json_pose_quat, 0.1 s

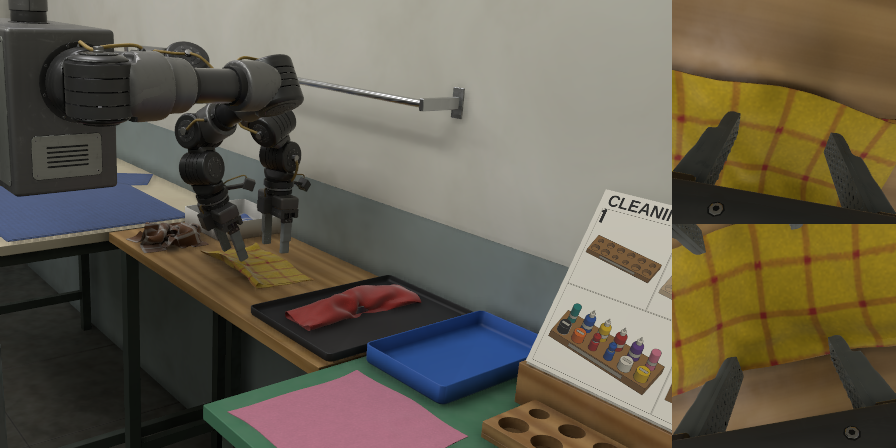R 469 -17 52, 37 -4 -93, -7 -100 1, 72. L 582 -16 50, -3 -1 -100, -7 -100 1, 71. Base. Camera -414 -1451 598, 61 74 -27, 78 -62 5
{"right": {"position": [0.469, -0.017, 0.052], "rotation": [0.014, 0.981, -0.033, 0.191], "gripper": 0.072}, "left": {"position": [0.582, -0.016, 0.050], "rotation": [0.004, 0.999, -0.033, -0.016], "gripper": 0.071}, "base": [0.000, 0.000, 0.000]}

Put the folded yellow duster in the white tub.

{"right": {"position": [0.470, -0.013, 0.032], "rotation": [0.010, 0.981, -0.045, 0.191]}, "left": {"position": [0.584, -0.020, 0.031], "rotation": [0.004, 0.999, -0.045, -0.015]}}
